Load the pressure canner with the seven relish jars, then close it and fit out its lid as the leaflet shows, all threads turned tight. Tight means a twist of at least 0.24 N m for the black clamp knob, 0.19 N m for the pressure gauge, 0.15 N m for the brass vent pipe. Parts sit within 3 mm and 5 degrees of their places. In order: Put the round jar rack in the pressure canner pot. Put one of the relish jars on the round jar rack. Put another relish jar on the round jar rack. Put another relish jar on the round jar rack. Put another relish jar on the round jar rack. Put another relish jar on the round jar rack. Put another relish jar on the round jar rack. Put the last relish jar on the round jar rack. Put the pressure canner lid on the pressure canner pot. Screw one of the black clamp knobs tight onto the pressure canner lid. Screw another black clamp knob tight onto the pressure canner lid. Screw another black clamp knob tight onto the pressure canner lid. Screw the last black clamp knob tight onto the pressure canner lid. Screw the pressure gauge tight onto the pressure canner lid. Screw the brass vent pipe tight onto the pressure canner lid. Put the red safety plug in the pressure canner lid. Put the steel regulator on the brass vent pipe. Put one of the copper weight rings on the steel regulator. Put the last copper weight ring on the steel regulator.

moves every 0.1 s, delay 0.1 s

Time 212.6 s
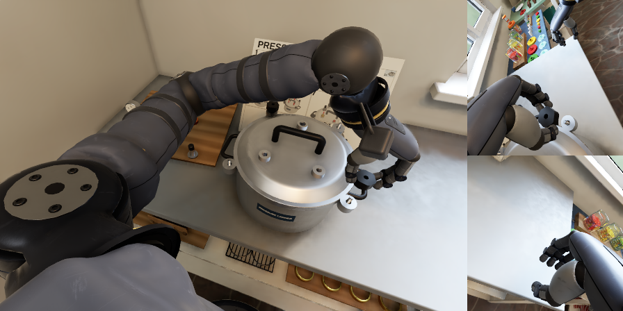C550 R631613265500600500543500590034t516522624i521571625m504572625r487572621l472574609e604608178 L560579307500600500401500511027t515476624i523434625m506433625r490457556l478458551e479568352 E541550

L500501500
L500507499
L500514498499499500500
L499520498
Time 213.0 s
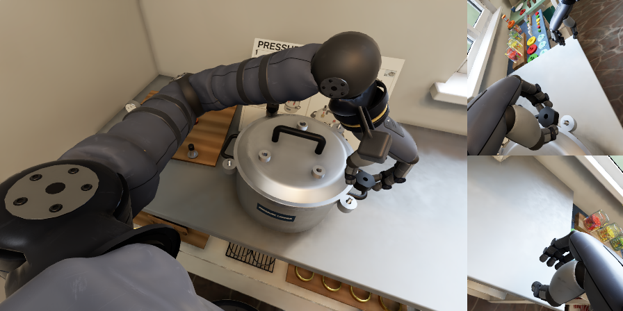C550 R631613265500600500543500590034t516522624i521571625m504572625r487572621l472574609e604608178 L561582306501600500401501510027t515476624i523434625m506433625r490457556l478458551e478570351 E541550

L498522498
L499518499
L500513500
L500510500
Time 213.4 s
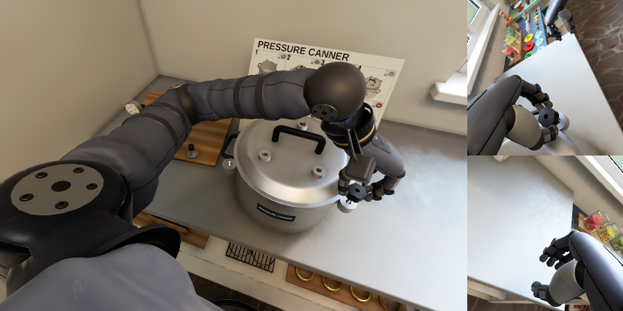C550 R631613265500600500543500590034t516522624i521571625m504572625r487572621l472574609e604608178 L560589306500600499401500510027t515476624i523434625m506433625r490457556l478458551e476574350 E541550

L500508500500501500500
L500504500500503500500
L500501500500506500500
L500501500500513500500
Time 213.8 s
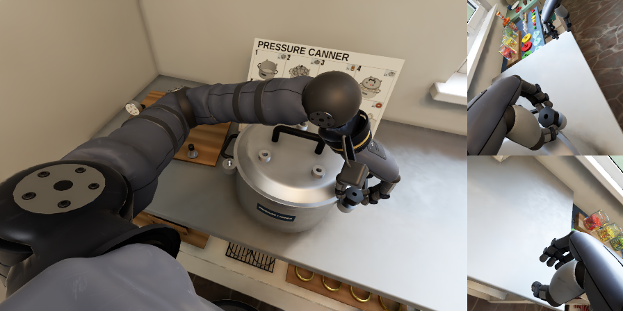C550 R631613265500600500543500590034t516522624i521571625m504572625r487572621l472574609e604608178 L560591306500600499401500513027t516476624i523434625m506434625r490457556l478458551e475575350 E541550

L500501500500522500500
L500501500500532500500t500488497
L500501500500540500500t500486497i500507498m500506498
L500500500500543500500t500484496i500508498m500507498
